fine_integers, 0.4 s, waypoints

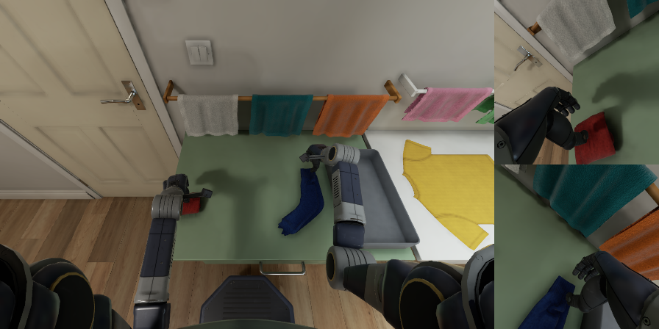R 579 -262 878, 0 0 -100, 100 5 0, 37, tips 15 21 124, 21 73 125, 4 73 125, -13 73 122, -28 76 109. L 453 227 881, 14 4 -99, -95 -26 -15, 45, tips 15 -17 124, 21 -76 125, 4 -76 125, -12 -76 121, -28 -79 109. Base. Head 0 55. Camera 105 0 1559, 57 0 -82, 0 -100 0
57882,-26204,87769,-21621,-22788,-12,3683,1476,2090,12439,2120,7292,12519,393,7255,12514,-1265,7310,12175,-2768,7555,10930,45274,22657,88079,-24004,18357,-1315,4454,1533,-1668,12426,2096,-7604,12510,379,-7640,12504,-1240,-7644,12144,-2774,-7867,10936,0,0,0,-5,9607

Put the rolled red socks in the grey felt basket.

57891,-26180,87760,-21618,-22785,-18,3712,1487,2077,12441,2113,7224,12515,396,7262,12510,-1262,7317,12172,-2757,7502,10929,45229,22577,88240,-24115,18431,-1248,4399,1520,-1760,12448,2092,-7652,12508,383,-7654,12500,-1236,-7665,12144,-2766,-7825,10933,-17,-4,0,0,9607
